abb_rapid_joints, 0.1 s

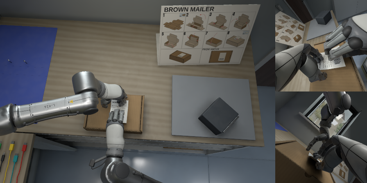R joints 21 23 -54 119 137 74 -117, 572 -18 977, 70 -4 -72, 72 7 69, 27, tips 15 26 134, 24 69 135, 6 70 136, -12 70 132. L joints 66 33 -77 90 76 -53 4, 633 4 958, -15 14 -98, -38 91 19, 44, tips 14 -20 134, 25 -82 136, 7 -79 135, -11 -82 131. Torso joints 872. Base. Camera 378 -117 1882, 33 2 -94, 6 -100 0
T_ROB_R: MoveAbsJ [20.9,22.7,-54.3,119.0,137.2,73.7,-117.1], vmax, fine, tool0;
T_ROB_R: g_MoveTo 27.3;
T_ROB_R: Set_thumb [14.5,25.8,133.8];
T_ROB_R: Set_index [24.3,68.9,135.4];
T_ROB_R: Set_middle [6.5,69.6,135.6];
T_ROB_R: Set_ring [-11.6,69.8,131.6];
T_ROB_L: MoveAbsJ [65.9,32.9,-77.2,90.2,75.5,-53.0,3.6], vmax, fine, tool0;
T_ROB_L: g_MoveTo 44.1;
T_ROB_L: Set_thumb [13.6,-20.0,134.0];
T_ROB_L: Set_index [25.0,-81.6,135.5];
T_ROB_L: Set_middle [6.9,-79.1,134.7];
T_ROB_L: Set_ring [-11.4,-81.8,131.3];
Set_torso [872.1];
Set_base [0.0,0.0,0.0];

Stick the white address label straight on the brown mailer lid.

T_ROB_R: MoveAbsJ [20.5,22.5,-54.7,120.0,137.2,74.3,-117.5], vmax, fine, tool0;
T_ROB_R: g_MoveTo 29.8;
T_ROB_R: Set_thumb [14.5,24.3,133.8];
T_ROB_R: Set_index [25.3,69.9,135.4];
T_ROB_R: Set_middle [6.4,69.7,135.6];
T_ROB_R: Set_ring [-11.5,69.9,131.6];
T_ROB_L: MoveAbsJ [65.8,32.6,-77.5,89.6,75.7,-53.3,3.6], vmax, fine, tool0;
T_ROB_L: g_MoveTo 50.1;
T_ROB_L: Set_thumb [13.0,-19.8,134.0];
T_ROB_L: Set_index [25.0,-82.9,136.1];
T_ROB_L: Set_middle [5.8,-89.5,137.7];
T_ROB_L: Set_ring [-11.4,-82.0,131.3];
Set_base [-0.1,0.0,0.0];
